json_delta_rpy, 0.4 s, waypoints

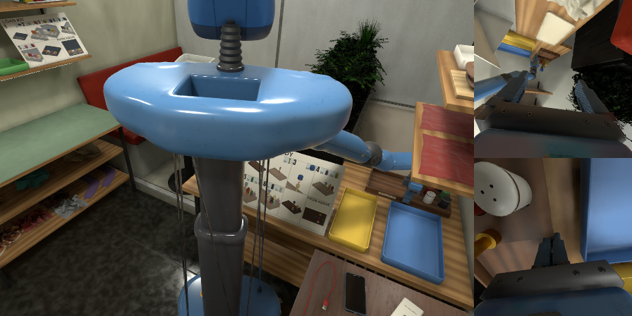R 326 -796 31, 1 2 -100, -94 34 0, 8. L 512 -87 308, -3 -85 -53, 100 -4 0, 94. Base. Camera -765 -132 915, 82 11 -56, 15 -99 2

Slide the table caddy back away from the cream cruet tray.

{"right": {"position": {"x": -0.9, "y": 0.1, "z": -1.4}, "rotation": {"roll": -0.3, "pitch": 0.0, "yaw": 1.7}, "grip": 0.31}, "left": {"position": {"x": -0.8, "y": 0.5, "z": 0.4}}, "base": {"forward": -0.3, "left": 0.0, "turn_left": -0.1}}
